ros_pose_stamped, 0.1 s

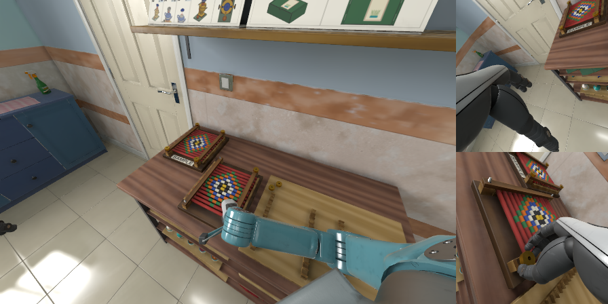R 370 -130 878, -1 -1 -100, 96 -29 -1, 26, tips 16 27 124, 24 69 125, 6 68 125. L 367 337 1104, 0 0 -100, -100 0 0, 96, tips 15 12 123, 21 -106 124, 4 -106 125. Base. Head -22 41. Camera 127 -30 1432, 70 -28 -65, -37 -93 0
right_pose: {position: {x: 0.3700, y: -0.1296, z: 0.8780}, orientation: {x: -0.804, y: -0.595, z: 0.006, w: 0.000}}
right_gripper: {position: 0.0264}
right_thumb: {thumb_x: 0.0161, thumb_y: 0.0273, thumb_z: 0.1236}
right_index: {index_x: 0.0238, index_y: 0.0691, index_z: 0.1249}
right_middle: {middle_x: 0.0056, middle_y: 0.0684, middle_z: 0.1248}
left_pose: {position: {x: 0.3667, y: 0.3371, z: 1.1045}, orientation: {x: 0.707, y: -0.707, z: 0.000, w: 0.000}}
left_gripper: {position: 0.0960}
left_thumb: {thumb_x: 0.0151, thumb_y: 0.0120, thumb_z: 0.1231}
left_index: {index_x: 0.0212, index_y: -0.1057, index_z: 0.1242}
left_middle: {middle_x: 0.0041, middle_y: -0.1062, middle_z: 0.1253}
base: {forward: 0.0000, left: 0.0000, turn_left: 0.000}
head: {pan: -0.379, tilt: 0.713}

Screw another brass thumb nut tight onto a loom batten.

right_pose: {position: {x: 0.3697, y: -0.1304, z: 0.8780}, orientation: {x: -0.633, y: -0.774, z: 0.002, w: 0.001}}
right_gripper: {position: 0.0290}
right_thumb: {thumb_x: 0.0161, thumb_y: 0.0253, thumb_z: 0.1236}
right_index: {index_x: 0.0238, index_y: 0.0696, index_z: 0.1246}
right_middle: {middle_x: 0.0057, middle_y: 0.0699, middle_z: 0.1247}
left_pose: {position: {x: 0.3666, y: 0.3364, z: 1.1048}, orientation: {x: 0.707, y: -0.707, z: 0.000, w: 0.000}}
base: {forward: 0.0001, left: -0.0001, turn_left: 0.000}
head: {pan: -0.377, tilt: 0.712}
